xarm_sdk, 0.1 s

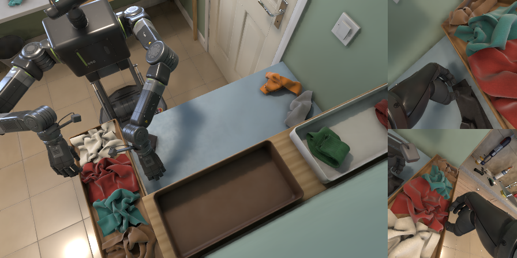R 556 -227 162, 3 0 -100, 99 -13 3, 30, tips 15 24 124, 21 69 125, 4 69 125, -12 70 122, -28 72 110. L 673 6 52, -9 0 -100, -100 0 9, 18, tips 15 -30 124, 21 -63 125, 5 -63 125, -13 -64 122, -27 -66 109. Base. Camera 977 85 1043, -37 15 -92, 44 90 -3
right.set_servo_cartesian([556.0, -226.7, 161.6, 178.0, -0.3, 82.4])
right.set_gripper_position(264)
right.move_thumb(15.1, 24.3, 124.0)
right.move_index(20.9, 69.0, 125.0)
right.move_middle(4.2, 69.2, 125.3)
right.move_ring(-12.5, 70.0, 121.7)
right.move_little(-27.7, 71.8, 109.6)
left.set_servo_cartesian([672.7, 6.2, 52.2, 174.9, 0.0, -90.0])
left.set_gripper_position(162)
left.move_thumb(15.3, -30.0, 124.4)
left.move_index(21.0, -63.3, 125.4)
left.move_middle(4.5, -63.4, 125.0)
left.move_ring(-12.7, -64.0, 121.9)
left.move_little(-27.3, -65.9, 109.2)
base.move(0.0, 0.0, 0.0)

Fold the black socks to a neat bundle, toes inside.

right.set_servo_cartesian([555.9, -226.8, 161.5, 178.0, -0.2, 82.5])
right.move_thumb(15.2, 24.2, 124.0)
right.move_index(20.9, 68.9, 125.0)
right.move_middle(4.2, 69.5, 125.3)
right.move_ring(-12.5, 70.1, 121.7)
right.move_little(-27.6, 72.0, 109.6)
left.set_servo_cartesian([673.3, 6.9, 51.2, 175.1, 0.1, -89.8])
left.set_gripper_position(161)
left.move_thumb(15.2, -29.6, 124.1)
left.move_middle(4.5, -63.3, 125.0)
left.move_little(-27.2, -65.4, 109.2)
